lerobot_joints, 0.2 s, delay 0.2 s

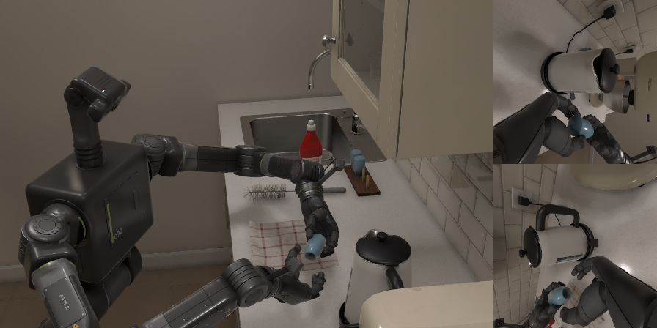R joints 71 41 -62 96 96 -48 116, 544 -20 1099, 0 100 0, 57 0 -82, 64, tips 15 7 124, 24 86 126, 6 86 126, -10 40 66, -21 39 59. L joints 66 46 -55 97 99 -50 105, 544 66 1099, -2 -100 -1, -64 0 77, 30, tips 16 -23 124, 24 -68 126, 6 -68 125, -10 -43 56, -22 -42 51. Torso joints 308. Base. Camera 813 -1044 1875, -33 83 -45, 94 34 -4
{"right_j1.pos": 70.8, "right_j2.pos": 41.0, "right_j3.pos": -61.9, "right_j4.pos": 96.2, "right_j5.pos": 95.7, "right_j6.pos": -47.7, "right_j7.pos": 116.3, "right_grip.pos": 67, "right_thumb_x.pos": 15.4, "right_thumb_y.pos": 7.3, "right_thumb_z.pos": 124.4, "right_index_x.pos": 24.1, "right_index_y.pos": 86.3, "right_index_z.pos": 125.7, "right_middle_x.pos": 6.0, "right_middle_y.pos": 86.2, "right_middle_z.pos": 125.6, "right_ring_x.pos": -9.8, "right_ring_y.pos": 40.2, "right_ring_z.pos": 65.8, "right_little_x.pos": -21.1, "right_little_y.pos": 39.3, "right_little_z.pos": 59.3, "left_j1.pos": 65.6, "left_j2.pos": 45.7, "left_j3.pos": -55.2, "left_j4.pos": 96.6, "left_j5.pos": 98.9, "left_j6.pos": -49.6, "left_j7.pos": 105.0, "left_grip.pos": 31, "left_thumb_x.pos": 15.6, "left_thumb_y.pos": -22.9, "left_thumb_z.pos": 124.2, "left_index_x.pos": 23.7, "left_index_y.pos": -68.5, "left_index_z.pos": 125.7, "left_middle_x.pos": 6.3, "left_middle_y.pos": -67.7, "left_middle_z.pos": 125.2, "left_ring_x.pos": -9.8, "left_ring_y.pos": -42.7, "left_ring_z.pos": 56.0, "left_little_x.pos": -22.0, "left_little_y.pos": -41.7, "left_little_z.pos": 50.9, "t1.pos": 307.7, "forward.pos": 0.0, "left.pos": 0.0, "turn_left.pos": 0.0}

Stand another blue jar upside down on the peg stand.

{"right_j1.pos": 69.5, "right_j2.pos": 43.8, "right_j3.pos": -59.9, "right_j4.pos": 96.1, "right_j5.pos": 99.0, "right_j6.pos": -49.2, "right_j7.pos": 112.4, "right_grip.pos": 67, "right_thumb_x.pos": 15.5, "right_thumb_y.pos": 8.3, "right_thumb_z.pos": 124.4, "right_index_x.pos": 24.0, "right_index_y.pos": 86.5, "right_index_z.pos": 125.7, "right_middle_x.pos": 6.0, "right_middle_y.pos": 86.4, "right_middle_z.pos": 125.6, "right_ring_x.pos": -9.9, "right_ring_y.pos": 40.4, "right_ring_z.pos": 65.3, "right_little_x.pos": -21.7, "right_little_y.pos": 39.4, "right_little_z.pos": 58.5, "left_j1.pos": 68.8, "left_j2.pos": 53.8, "left_j3.pos": -53.2, "left_j4.pos": 92.8, "left_j5.pos": 101.9, "left_j6.pos": -63.0, "left_j7.pos": 95.3, "left_grip.pos": 16, "left_thumb_x.pos": 16.7, "left_thumb_y.pos": -39.5, "left_thumb_z.pos": 120.3, "left_index_x.pos": 22.5, "left_index_y.pos": -59.1, "left_index_z.pos": 123.3, "left_middle_x.pos": 6.2, "left_middle_y.pos": -59.6, "left_middle_z.pos": 122.6, "left_ring_x.pos": -9.9, "left_ring_y.pos": -42.2, "left_ring_z.pos": 56.2, "left_little_x.pos": -21.7, "left_little_y.pos": -41.8, "left_little_z.pos": 50.8, "t1.pos": 307.8, "forward.pos": 0.0, "left.pos": -0.1, "turn_left.pos": 0.0}
